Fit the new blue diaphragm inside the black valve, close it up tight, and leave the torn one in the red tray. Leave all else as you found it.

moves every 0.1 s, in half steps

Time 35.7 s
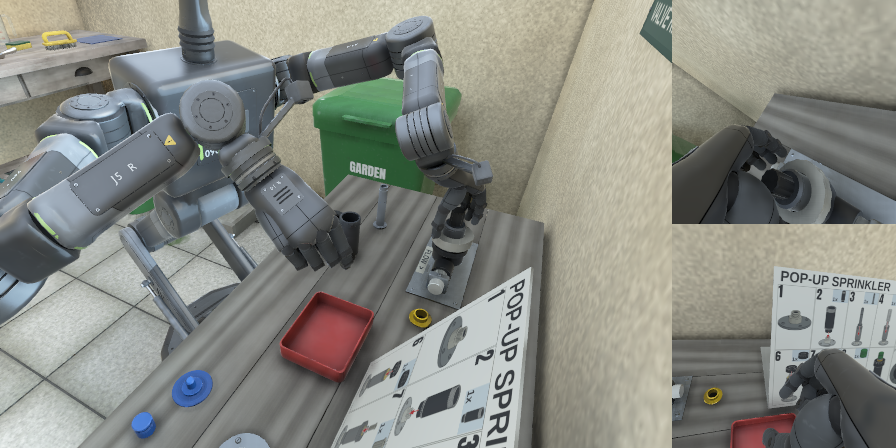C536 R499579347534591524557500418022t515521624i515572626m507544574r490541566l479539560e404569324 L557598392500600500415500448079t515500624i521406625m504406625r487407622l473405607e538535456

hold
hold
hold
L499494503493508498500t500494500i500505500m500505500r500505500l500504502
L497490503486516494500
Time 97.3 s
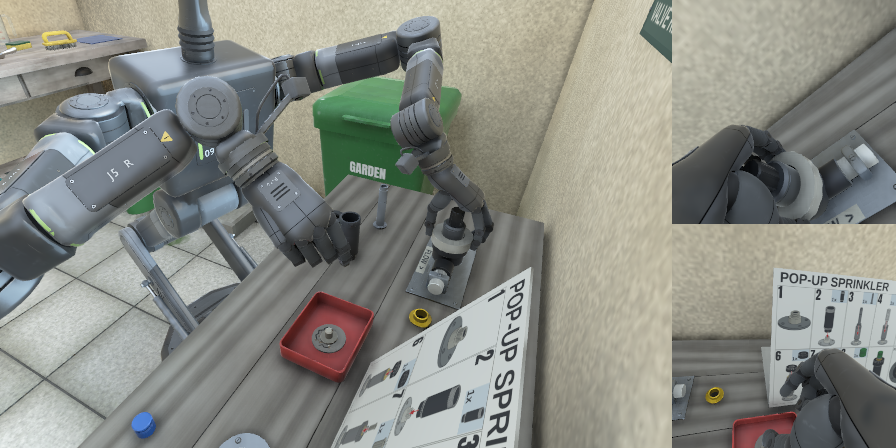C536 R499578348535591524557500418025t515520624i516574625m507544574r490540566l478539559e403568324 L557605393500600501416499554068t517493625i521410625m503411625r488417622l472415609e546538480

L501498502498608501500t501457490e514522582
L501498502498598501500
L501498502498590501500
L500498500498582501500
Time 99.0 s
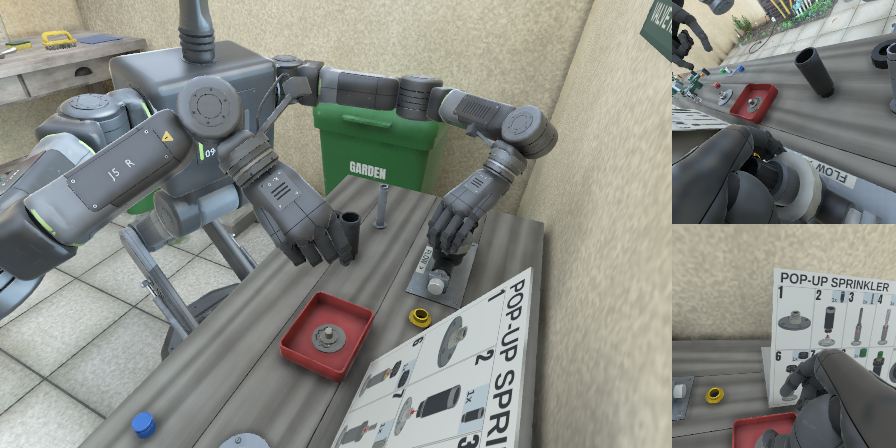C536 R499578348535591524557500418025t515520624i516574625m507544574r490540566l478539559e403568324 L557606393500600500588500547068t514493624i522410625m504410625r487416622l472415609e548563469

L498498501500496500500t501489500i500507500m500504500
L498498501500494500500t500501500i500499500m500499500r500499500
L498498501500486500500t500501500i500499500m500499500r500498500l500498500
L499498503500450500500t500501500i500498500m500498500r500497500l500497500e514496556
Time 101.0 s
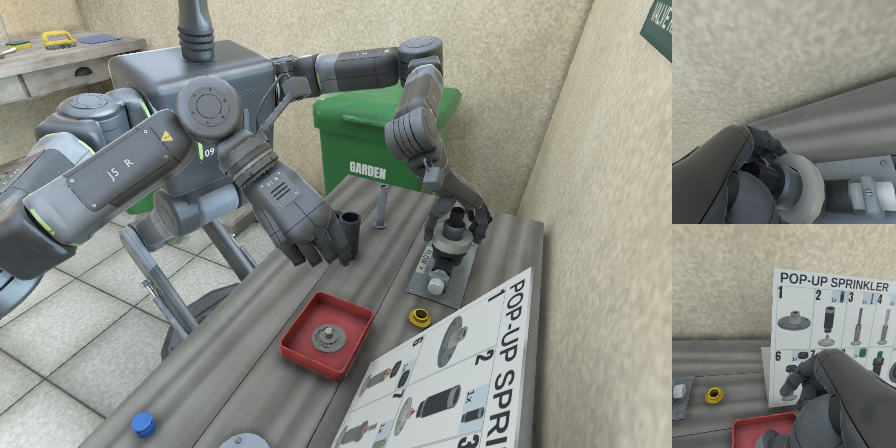C536 R499578348535591524557500418025t515520624i516574625m507544574r490540566l478539559e403568324 L557605392500600500401500488078t515500624i521407625m504407626r487407622l473407608e546545467

L496502501503380501500e449472394
L498496501502414499500e458470429
L498496501500460500500
hold
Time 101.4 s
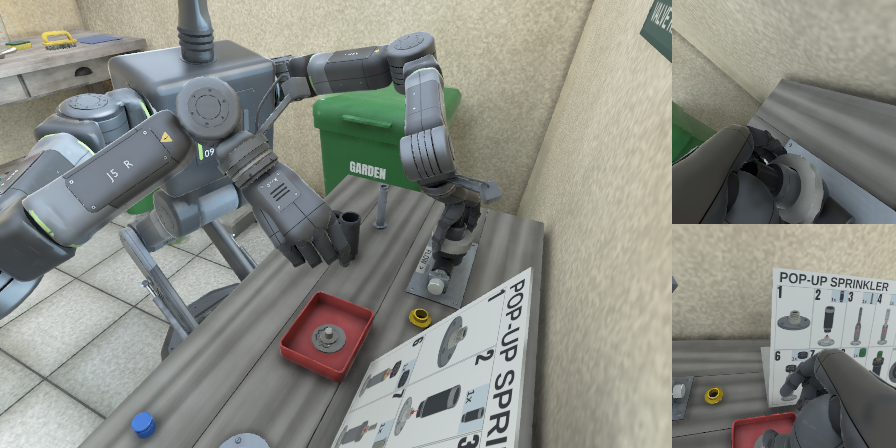C536 R499578348535591524557500418025t515520624i516574625m507544574r490540566l478539559e403568324 L557605392501600500423501436078t515500624i521407625m504407626r487407622l473407608e539542453

hold
hold
L498498501500500500500
Lt500498500i500502500m500501500r500501500l499502501
L499498503500502500500t500495500i500505500m500505500r500504500l499505502
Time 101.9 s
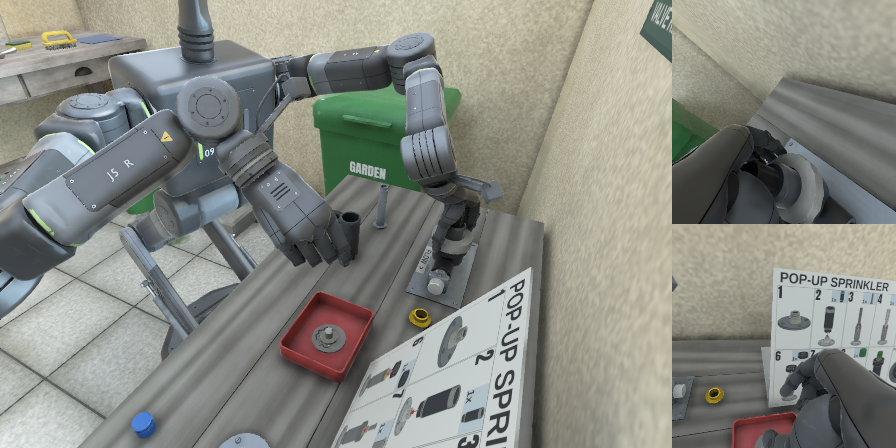C536 R499578348535591524557500418025t515520624i516574625m507544574r490540566l478539559e403568324 L557605392500600500424500435077t515499624i521407625m504407626r487407622l473407608e539542453

L499498503500504500500t500495500i500505500l500505501
L499500503500506500500t500498500i500505500m500505500r500504500l500505501
L499498503500506500500t500501500i499500500m500505500r500504500l500504500
L499498503500506500500t500494500i500503500m500501499r500505500l500501500
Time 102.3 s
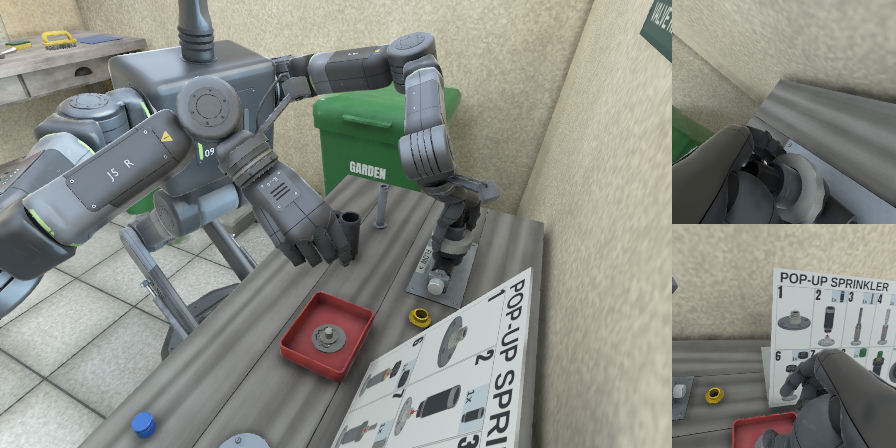C536 R499578348535591524557500418025t515520624i516574625m507544574r490540566l478539559e403568324 L557605393500600500422500438072t516498624i521410625m504412626r487413622l472415610e539542453

L498498501500508500500t500476499i500511500m500504499
L500500500500538500500t501460494i500520499m500509499e509484527
L501498502500578500500t502455491i500524498m500512499
L501498504498604501500t503457491i500525498m501513498
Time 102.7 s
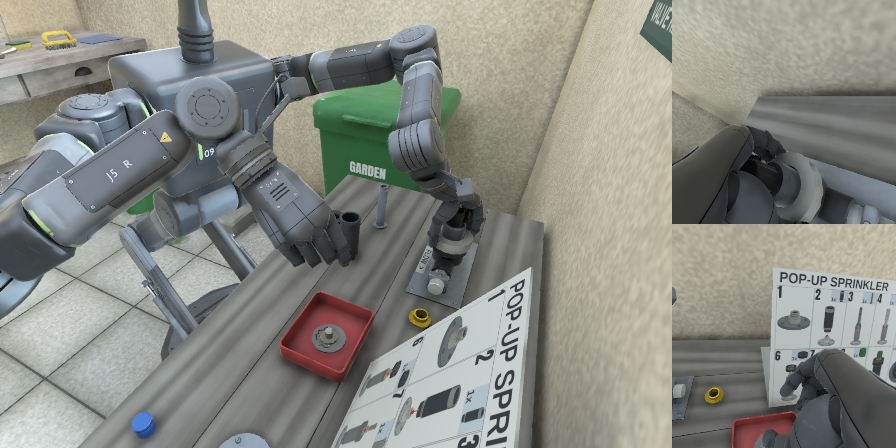C536 R498578348535590524557500418025t515520624i516574625m507544574r490540566l478539559e403568324 L556606392500600501409500459067t514494624i521411625m503411625r487416622l472414609e541539458

L501498504498610501500t504456490i499527497m501515498r500502500l500502500e533490595
L501498502498612501500
L501498502500614500500e524502601
L501498502500614500500
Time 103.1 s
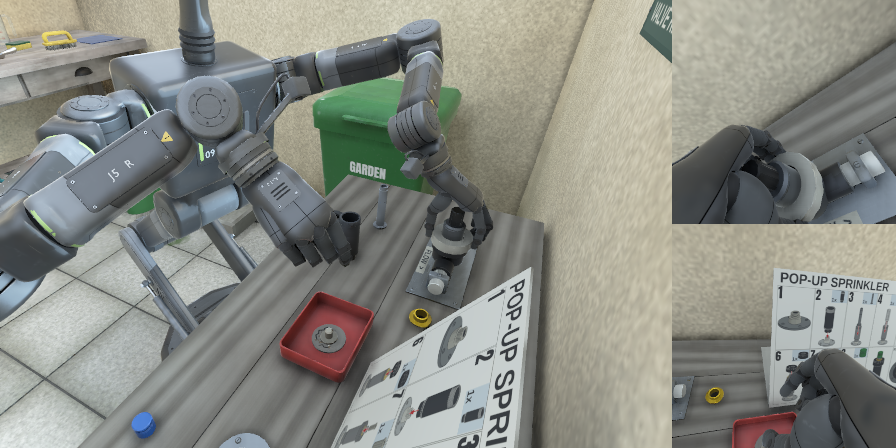C536 R499578348535591524557500418025t515520624i516574625m507544574r490540566l478539559e403568324 L557606393500600501410499543067t515493625i521410625m504411625r488417622l473416609e546539477

L499500503498610501500
L501500502498602501500e509516568
L500498500498592501500
L498498501498586501500
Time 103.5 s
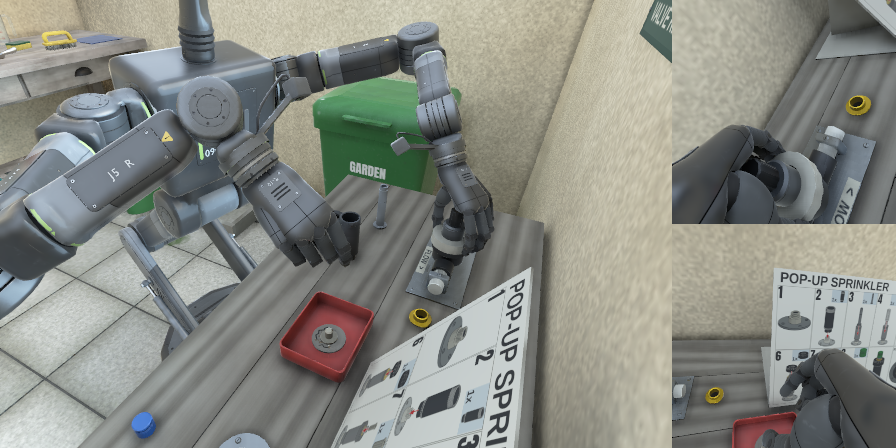C536 R499578348535591524557500418025t515520624i516574625m507544574r490540566l478539559e403568324 L557606393500600501450499586067t515493625i521410625m504411625r488417622l472416609e548541491

L498498501498582501500
L498498501500578500500
L498498501499580498500e510568493
L498498501499588498500e509592476
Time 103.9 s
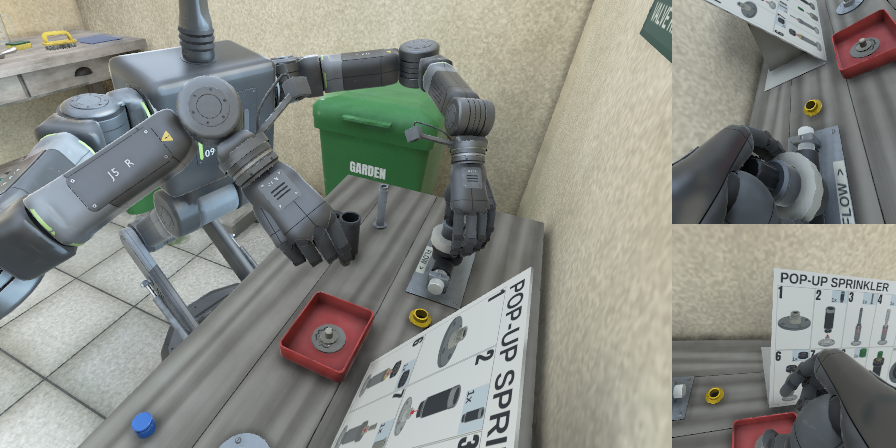C536 R499578348535591524557500418025t515520624i516574625m507544574r490540566l478539559e403568324 L557606393500600501509499600067t515493625i521410625m504411625r487417622l472416609e550550493

L498498501498594501500
L498498501500590500500
L496498501500578500500
L496498501500566500500
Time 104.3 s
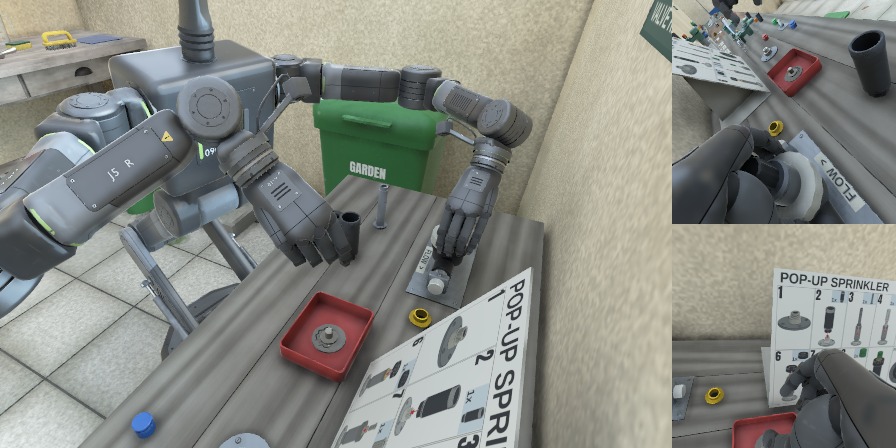C536 R499578348535591524557500418025t515520624i516574625m507544574r490540566l478539559e403568324 L557606392500600500562500579067t515493625i521410625m504411625r487417622l472416609e550561483

L496498501500558500500
L496498501500548500500
L496498501500540500500
L497498503500534500500
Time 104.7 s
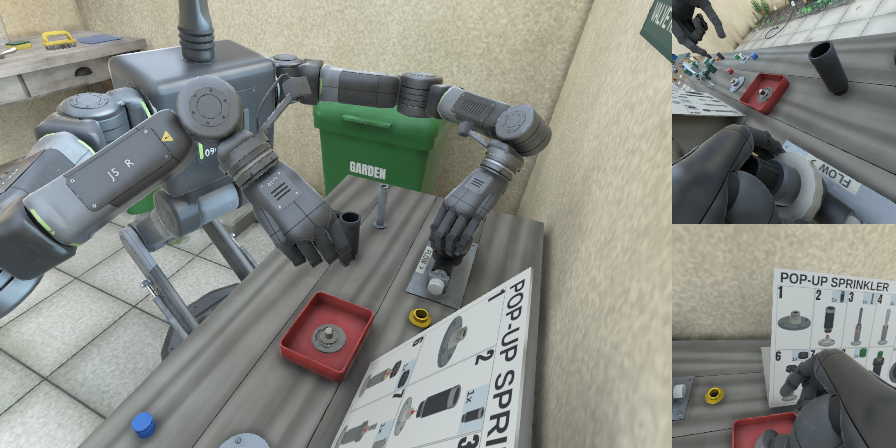C536 R499578348535591524557500418025t515520624i516574625m507544574r490540566l478539559e403568324 L557606392499600500583500556067t515493625i520410625m503411625r487417622l472416609e549563473

L497498503500530500500
L497498503500518500500
hold
hold
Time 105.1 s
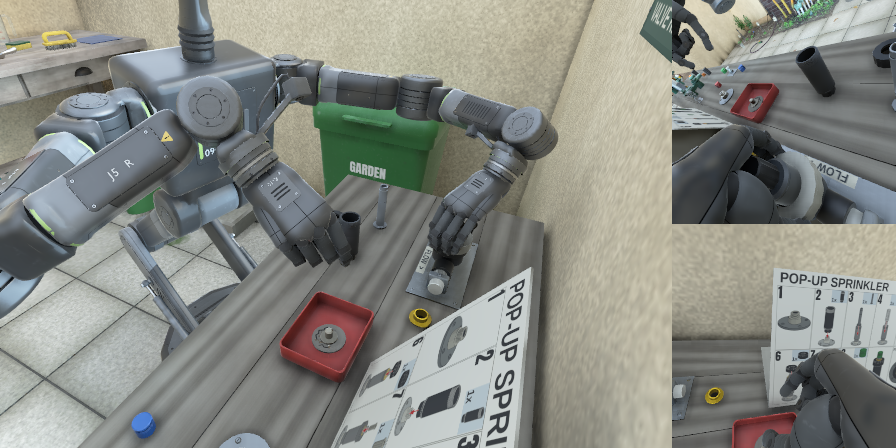C536 R499578348535591524557500418025t515520624i516574625m507544574r490540566l478539559e403568324 L557606392499600500588501547067t517493625i520410625m503412625r487417622l472416609e547563469

L497498503500510500500
L497498503500518500500t500457490
L497498503500520500500
L495498504500518500500
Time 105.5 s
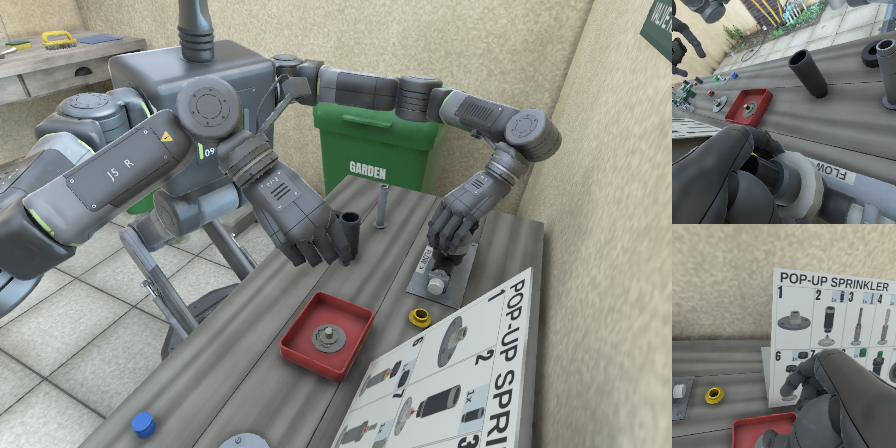C536 R499578348535591524557500418025t515520624i516574625m507544574r490540566l478539559e403568324 L557606392499600500591501540067t517493625i520410625m503412625r487417622l472416609e547563466

hold
hold
L497498505502504499500t498456490
hold
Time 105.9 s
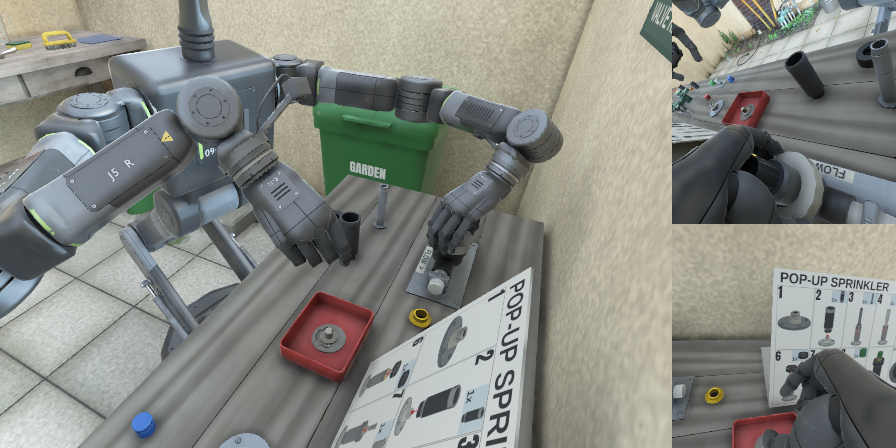C536 R499578348535591524557500418025t515520624i516574625m507544574r490540566l478539559e403568324 L557606392500600500593500537067t517493625i519410625m502412625r487417622l472416609e546563465

hold
Lt497457490i501528497
L495498504500508500500
L497498503500516500500
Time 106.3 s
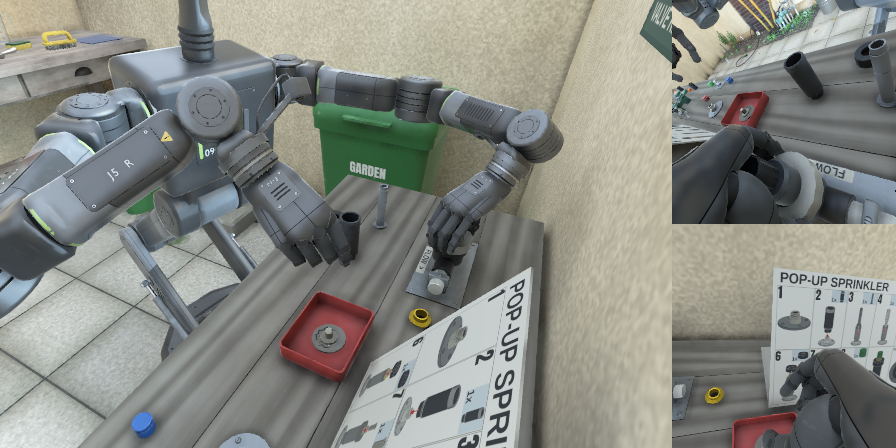C536 R499578348535591524557500418025t515520624i516574625m507544574r490540566l478539559e403568324 L557606392500600500594500535067t517493625i519410625m502412625r487417622l472416609e546563464

L497498505500520500500t496457490m503514498
L497498505500520500500
L496498506500516500500
Lt495457489i502528497
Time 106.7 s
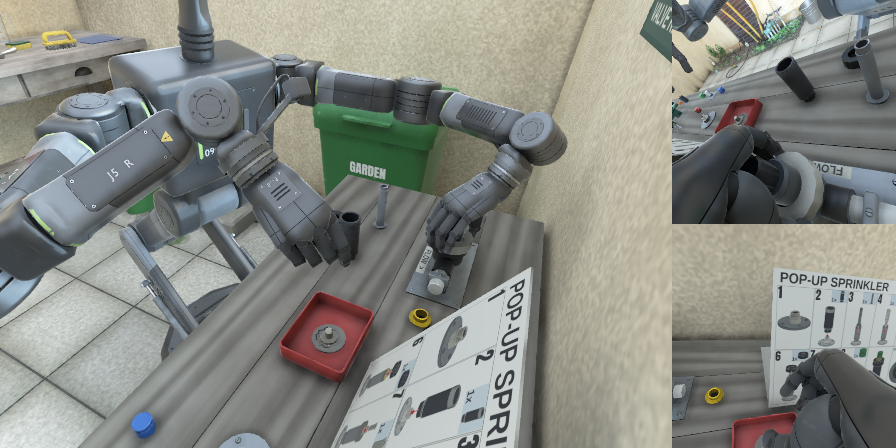C536 R499578348535591524557500418025t515520624i516574625m507544574r490540566l478539559e403568324 L557606392499600499596501526067t517493625i519410625m503412625r487417622l472416609e545563461

hold
L497498505502506499500t494456489
hold
hold
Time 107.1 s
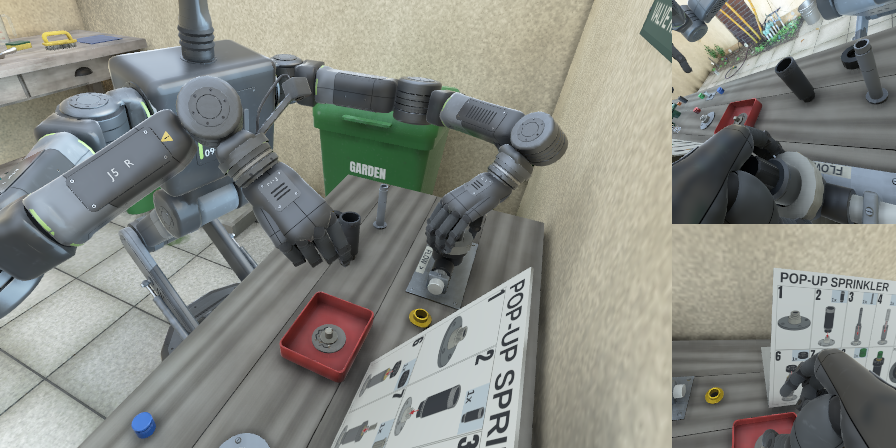C536 R499578348535591524557500418025t515520624i516574625m507544574r490540566l478539559e403568324 L557606392499600500596501526067t517493624i520410625m503412625r487417622l472416609e545562461

L496496506t497467495i501521499m502511499
Lt497489500i501507501m501504500
L497494505t500501500i500499500m500499500r500499500
L497492505i500499500r500498500l500498500
L499478504t499500500i500498500m500498500r500497500
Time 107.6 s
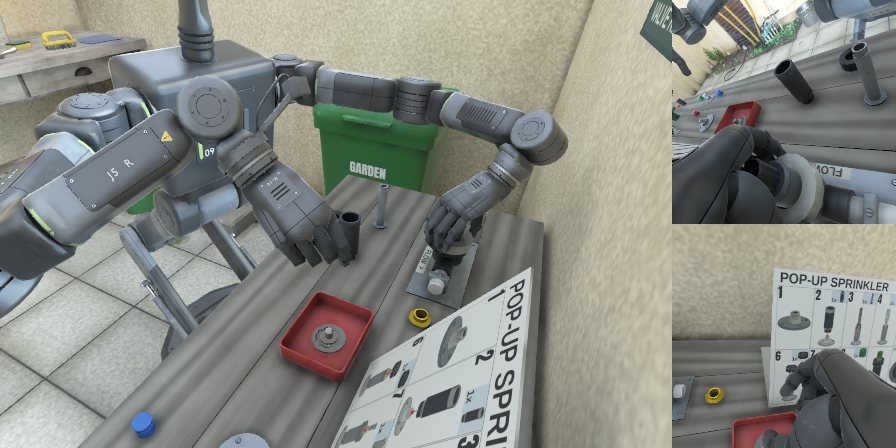C536 R499578348535591524557500418025t515520624i516574625m507544574r490540566l478539559e403568324 L557605392499600500597501524072t518497624i520409625m502410625r487416622l472415609e545562460

L499460503t500501500i500498500m500498500r500497500l501500501
L499430503t500505500i500495500m500495500r500493500l500493499e498460492
L499408503t499510499i501490500m501489500r500488500l500489496e494448489
L499392504499498498500t498512499i501488499m501486500r500487499l499486494e493442492
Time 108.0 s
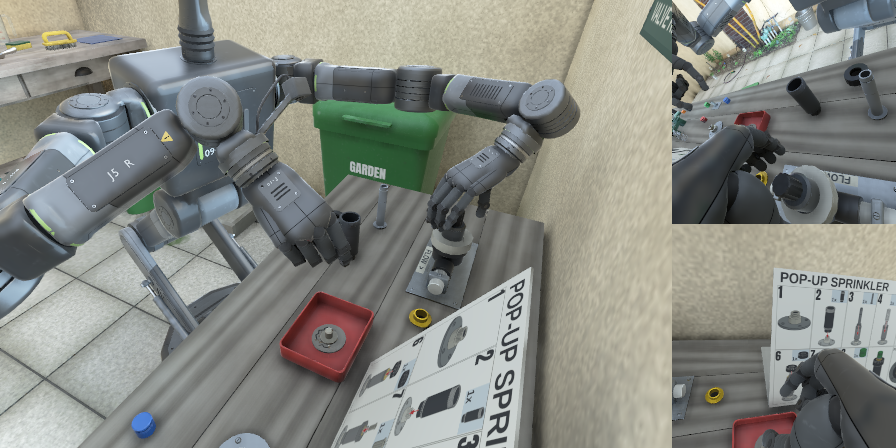C536 R499578348535591524557500418025t515520624i516574625m507544574r490540566l478539559e403568324 L557593393500600500597500524084t517502624i520402626m503404626r487408622l473408608e544556459

L499390509497496499500t498511499r500488499l499488494e494444500
L496404527494486496500r500492500
L493424544490476495500r500494500l500496498
L489454558487468492500m501499500
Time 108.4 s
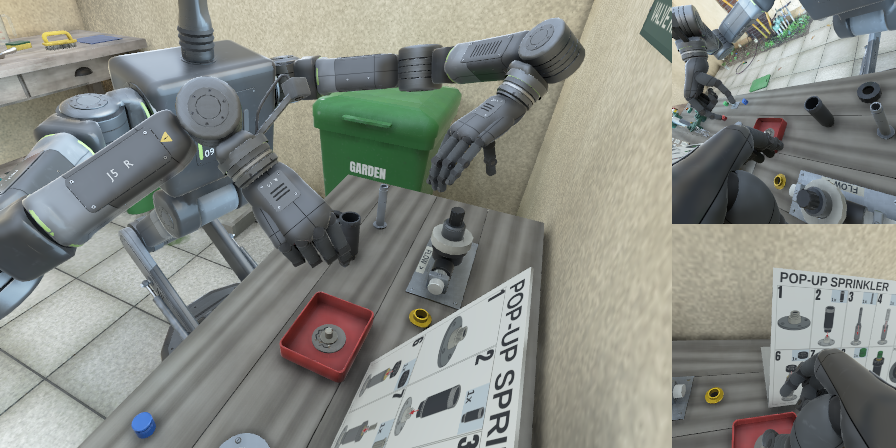C536 R499578348535590524557500418025t515520624i516574625m507544574r490540566l478539559e403568324 L556575396502600497595499532096t515513623i521394624m503394626r487395622l471396602e546547467

L488476561485464492500l501500500
L486490561485464492500r500499500
L486492561485466492500
L484492562485466492500e499508616
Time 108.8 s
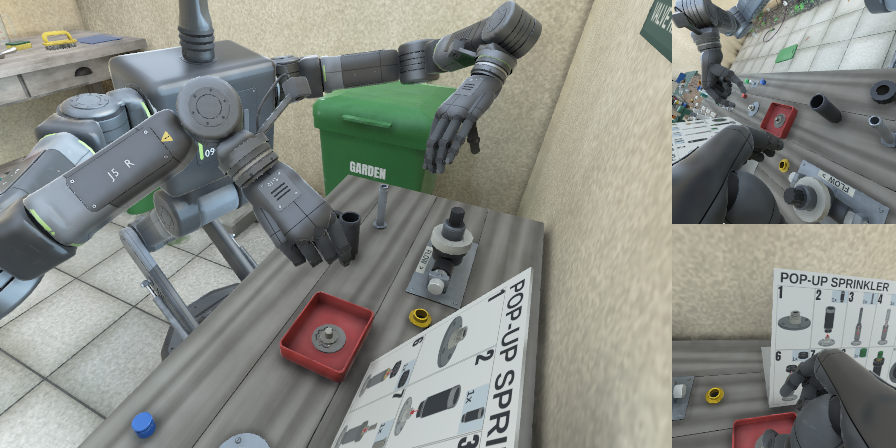C536 R499578348535591524557500418025t515520624i516574625m507544574r490540566l478539559e403568324 L554571409512598487582497557096t515513623i521394624m504394626r487393622l472396602e550549492

L484490562482466491500e491506614
L484492562483466493500e483506611
L486490561485466492500
L485492559485466492500
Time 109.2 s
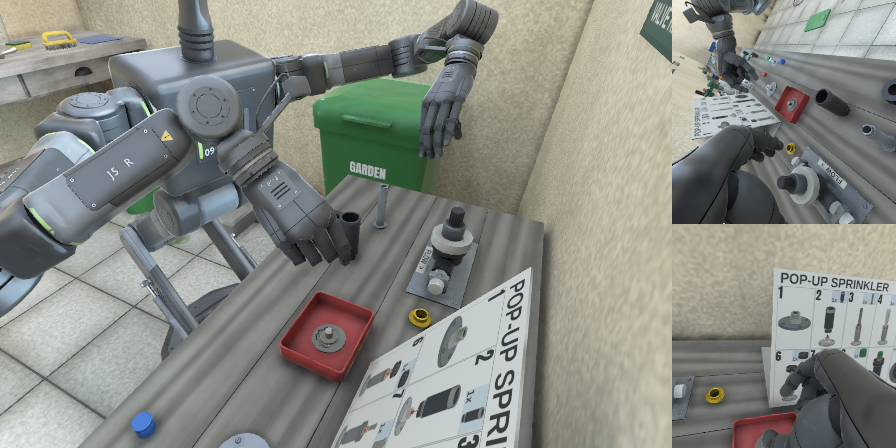C536 R499578348535591524557500418025t515520624i516574625m507544574r490540566l478539559e403568324 L551569421522596481566500575096t515513623i521394624m504394626r487393622l472396602e546551514

L486492555485468492500
L488494546487474494500
L491496532492480494500
L495496518
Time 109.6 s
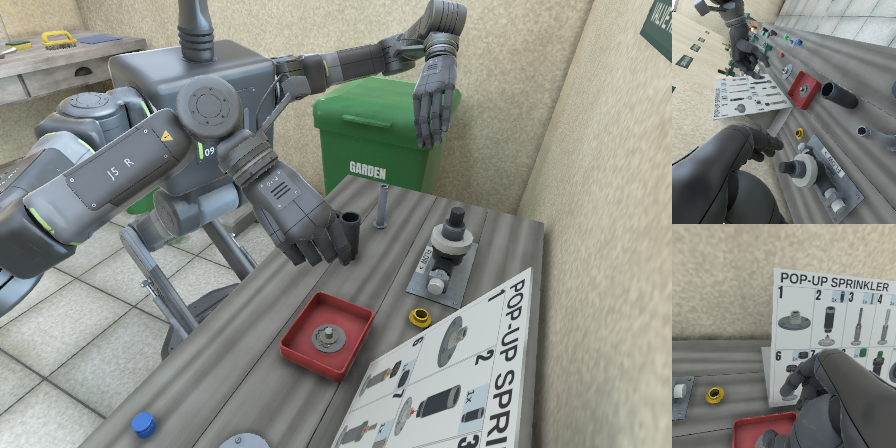C536 R499578348535591524557500418025t515520624i516574625m507544574r490540566l478539559e403568324 L550568429530593478553504585096t515513623i521394624m504394626r487393622l472396602e541553528

hold
hold
hold
hold
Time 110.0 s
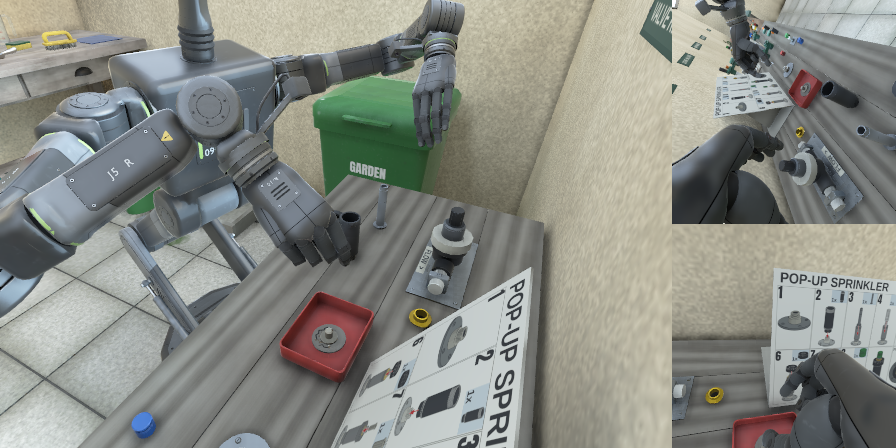C536 R499578348535591524557500418025t515520624i516574625m507544574r490540566l478539559e403568324 L550568430530593478552504585096t515513623i521394624m504394626r487393622l472396602e540553529

hold
L498500501
hold
hold
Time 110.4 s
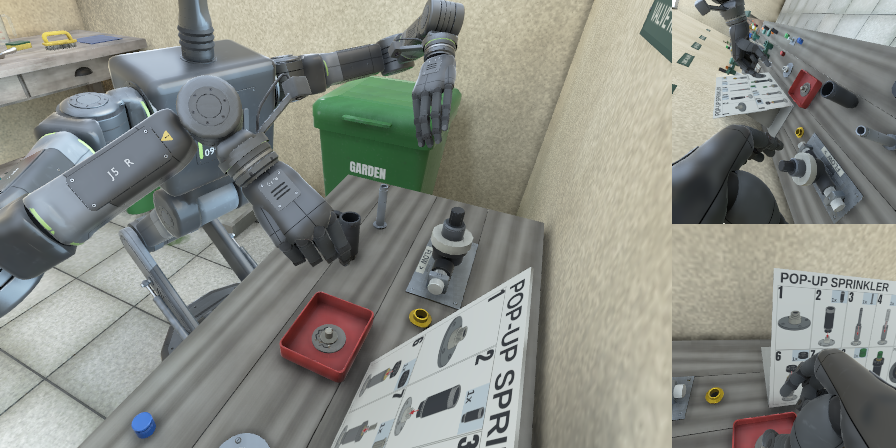C536 R499578348535591524557500418025t515520624i516574625m507544574r490540566l478539559e403568324 L550568430530593478552504585096t515513623i521394624m504394626r487393622l472396602e540553529

hold
hold
hold
hold
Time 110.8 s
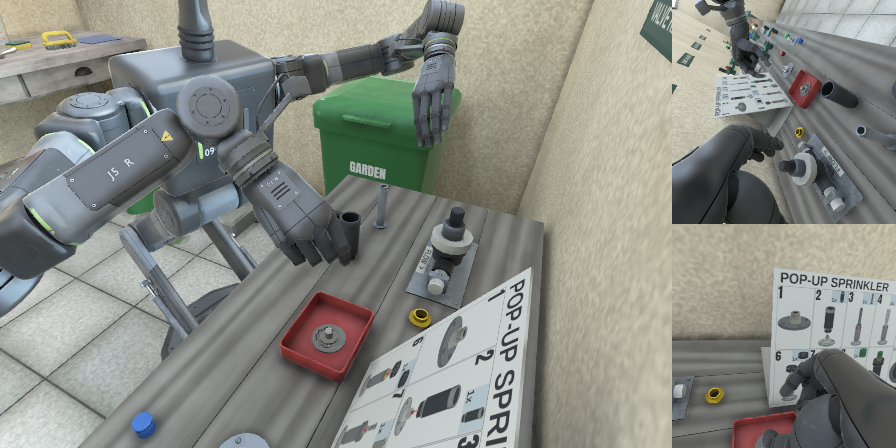C536 R499578348535591524557500418025t515520624i516574625m507544574r490540566l478539559e403568324 L550568430530593478552504585096t515513623i521394624m504394626r487393622l472396602e540553529

done
